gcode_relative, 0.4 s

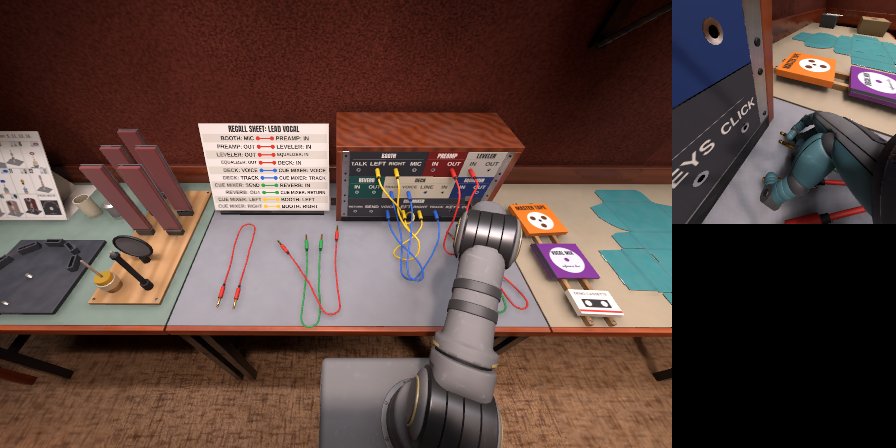R 608 -297 15, 58 20 -79, 4 -98 -22, 34, tips 13 7 93, 13 70 94, 5 37 62. Base. Head 0 49. Camera 16 159 709, 66 0 -75, 0 -100 0

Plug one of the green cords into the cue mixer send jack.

G91 G1 X-1.9 Y-10.6 Z-0.5 A0.0 B0.0 C0.0 S17.9
M100 (thumb) 1.3 10.7 -3.0
M100 (index) 3.3 -13.8 -3.1
